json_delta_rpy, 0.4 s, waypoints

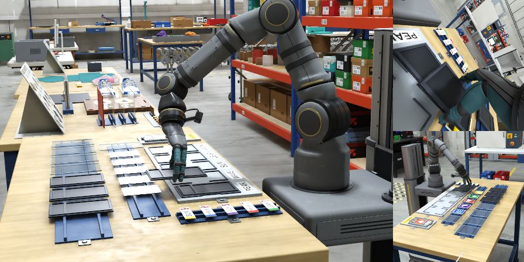R 400 -71 44, 17 1 -99, 1 100 1, 79, tips 13 -6 104, 17 87 105, 3 86 105. Base. Camera 659 1268 423, -22 -95 -20, -97 23 -2

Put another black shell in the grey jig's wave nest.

{"arm": {"position": {"x": -62.1, "y": -75.4, "z": -8.7}, "rotation": {"roll": -0.1, "pitch": -1.9, "yaw": 0.0}, "grip": 0.80, "thumb": {"thumb_x": 0.0, "thumb_y": 6.4, "thumb_z": 1.6}, "index": {"index_x": -0.1, "index_y": -2.3, "index_z": 1.2}, "middle": {"middle_x": 0.0, "middle_y": -2.3, "middle_z": 0.3}}, "base": {"forward": -0.1, "left": -0.1, "turn_left": 0.0}}
